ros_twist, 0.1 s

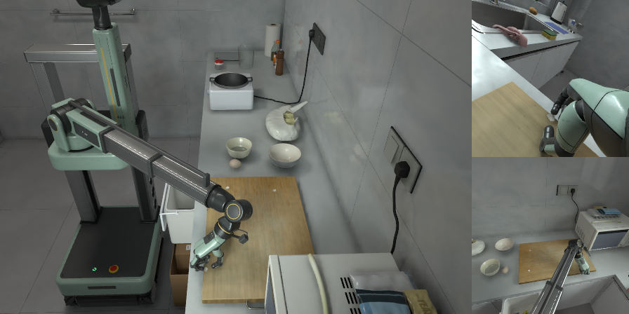R 650 572 19, 13 1 -99, 24 -97 2, 11, tips 17 28 107, 17 66 108, 6 43 74, -10 41 66. Camera 1381 634 1003, -81 3 -59, 3 100 1

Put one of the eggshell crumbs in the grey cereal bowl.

twist: {linear: {x: -0.004, y: 0.026, z: -0.001}, angular: {x: -0.02, y: 0.03, z: 0.19}}
gripper: {position: 0.011}
thumb: {thumb_x: 0.000, thumb_y: 0.000, thumb_z: 0.000}
index: {index_x: 0.000, index_y: 0.000, index_z: 0.000}
middle: {middle_x: 0.000, middle_y: 0.000, middle_z: 0.000}
ring: {ring_x: 0.000, ring_y: 0.000, ring_z: 0.000}
